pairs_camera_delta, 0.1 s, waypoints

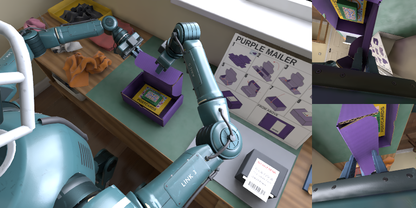R 24 -142 720, -29 25 92, -60 70 -38, 39. L -41 -177 802, 71 69 14, 60 -70 38, 10. Base. Camera 1480, -4 -52 -85

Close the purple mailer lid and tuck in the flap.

R: position x=+1 y=+3 z=+3 rotation rx=+0.3 ry=-0.6 rz=+0.1 | L: position x=-14 y=-4 z=+2 rotation rx=-0.4 ry=-0.4 rz=-0.8 grip=+16 | base forward=+0 left=+1 turn_left=+0.0
